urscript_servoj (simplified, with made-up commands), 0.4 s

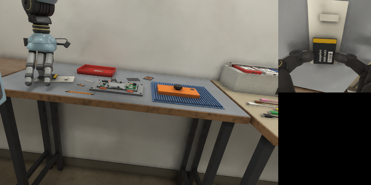R joints 49 51 58 119 118 -48 43, 616 -44 18, -1 0 -100, -100 -7 1, 43, tips 0 -36 158, 30 120 161, 0 31 160, -30 121 160. Torso joints 474. Camera -128 -285 254, 90 -21 -37, -19 -98 10
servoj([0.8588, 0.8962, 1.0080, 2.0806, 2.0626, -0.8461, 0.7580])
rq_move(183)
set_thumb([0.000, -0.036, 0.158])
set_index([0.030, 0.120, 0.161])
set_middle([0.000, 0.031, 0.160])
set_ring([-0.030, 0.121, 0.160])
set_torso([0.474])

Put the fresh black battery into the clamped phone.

servoj([0.8936, 0.8703, 1.0337, 2.0866, 2.0950, -0.8599, 0.7391])
rq_move(208)
set_thumb([0.000, -0.032, 0.157])
set_index([0.030, 0.112, 0.167])
set_middle([0.000, 0.025, 0.159])
set_ring([-0.030, 0.110, 0.169])
